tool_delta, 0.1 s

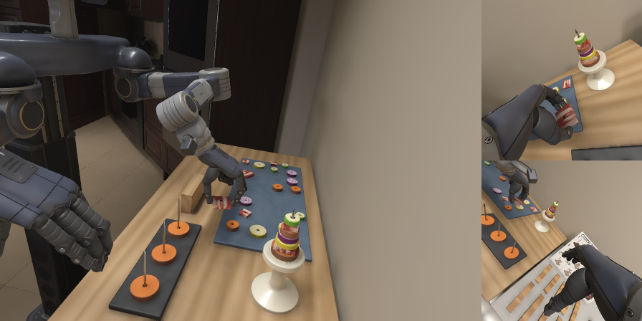R -199 269 268, 0 100 1, 98 0 18, 96, tips 15 -12 123, 21 106 124, 4 106 125, -13 107 122, -28 104 102. L 3 381 592, 0 100 0, -99 1 -13, 39, tips 15 -17 124, 23 -72 125, 7 -72 125, -10 -41 56, -22 -42 51. Base. Camera 542, 5 42 91, 99 -12 0

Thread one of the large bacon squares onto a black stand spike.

R500500500 L535540497500501510485t501491499i499505499m500504499r500498499l501500500 B500500500
